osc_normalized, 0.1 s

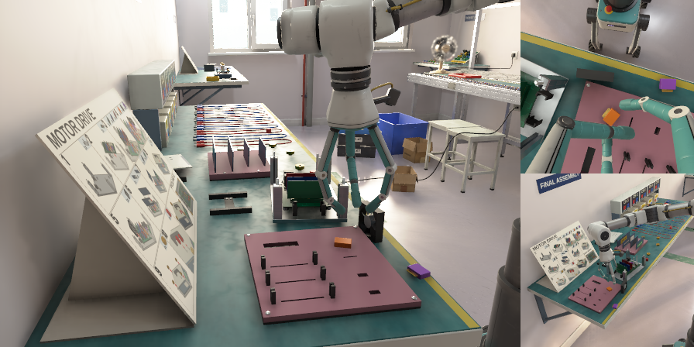R 512 23 85, -13 -6 -99, 36 92 -11, 45, tips 0 34 176, 23 14 199, -23 13 200. Base. Camera 852 604 361, -27 -91 -32, -96 29 -1

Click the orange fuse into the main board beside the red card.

[0.027, 0.006, -0.036, -0.154, 0.038, -0.037, 0.49, 0.000, 0.000, 0.000, 0.000, 0.000, 0.000, 0.000, 0.000, 0.000, 0.000, 0.000, 0.000]
